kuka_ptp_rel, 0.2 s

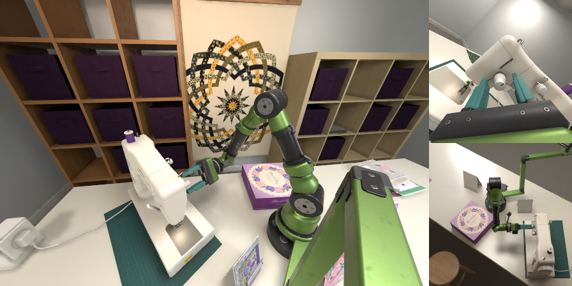R joints -1 26 -8 130 59 112 -73, 348 183 211, 17 99 0, 47 -8 88, 52. Camera 36 428 575, 54 -70 -47, -79 -61 0

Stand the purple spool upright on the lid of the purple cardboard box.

PTP_REL {A1 0.94, A2 -0.48, A3 -0.38, A4 0.40, A5 -1.02, A6 0.78, A7 0.51}
